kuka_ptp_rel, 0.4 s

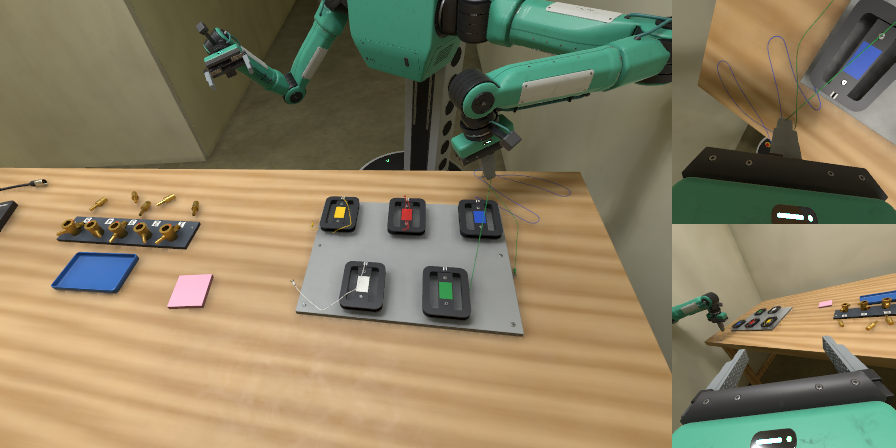R joints 25 28 8 114 -85 77 -26, 574 -231 185, 40 90 -16, 90 -42 -15, 110. L joints 82 85 -81 121 -93 109 -89, 389 494 58, -23 22 -95, 79 -53 -32, 0. Torso joints 497. Camera 1005 723 586, -40 -55 -74, -71 70 -13

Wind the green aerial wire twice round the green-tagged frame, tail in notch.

R: PTP_REL {A1 0.02, A2 -0.01, A3 -0.02, A4 -0.05, A5 -0.01, A6 0.00, A7 -0.02}
L: PTP_REL {A1 -0.23, A2 -0.42, A3 0.07, A4 0.35, A5 0.24, A6 -0.75, A7 1.33}
